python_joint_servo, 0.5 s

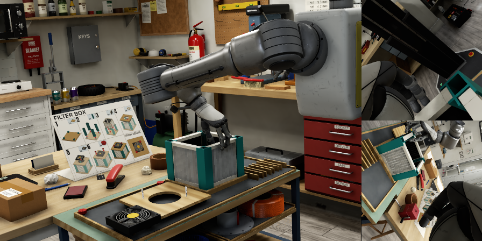R joints 19 68 6 94 104 -77 -87, 624 -521 342, 57 1 -82, 5 100 5, 25, tips 14 22 134, 16 80 135, 7 47 80, -11 43 71. L joints 69 31 -70 91 114 -88 -115, 524 10 176, 0 -25 -97, 100 0 0, 31, tips 15 -27 134, 26 -75 136, 7 -74 135, -11 -43 70. Torso joints 801. Base. Camera -586 1201 617, 72 -66 -21, -69 -73 -7
right.servo_j([0.338, 1.193, 0.112, 1.641, 1.811, -1.338, -1.517])
right.gripper.move(0.025)
right.move_thumb(0.014, 0.022, 0.134)
right.move_index(0.016, 0.080, 0.135)
right.move_middle(0.007, 0.047, 0.080)
right.move_ring(-0.011, 0.043, 0.071)
left.servo_j([1.205, 0.546, -1.223, 1.593, 1.992, -1.538, -2.005])
left.gripper.move(0.031)
left.move_thumb(0.015, -0.027, 0.134)
left.move_index(0.026, -0.075, 0.136)
left.move_middle(0.007, -0.074, 0.135)
left.move_ring(-0.011, -0.043, 0.070)
torso.move(0.801)
base.move(0.000, 0.000, 0.000)

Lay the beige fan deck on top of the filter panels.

right.servo_j([0.338, 1.194, 0.113, 1.643, 1.811, -1.338, -1.516])
right.move_thumb(0.014, 0.022, 0.135)
right.move_index(0.016, 0.079, 0.135)
right.move_ring(-0.011, 0.044, 0.070)
left.servo_j([1.229, 0.598, -1.190, 1.652, 2.033, -1.569, -1.968])
left.gripper.move(0.033)
left.move_thumb(0.014, -0.025, 0.134)
left.move_index(0.026, -0.076, 0.136)
left.move_middle(0.007, -0.076, 0.135)
left.move_ring(-0.011, -0.043, 0.071)
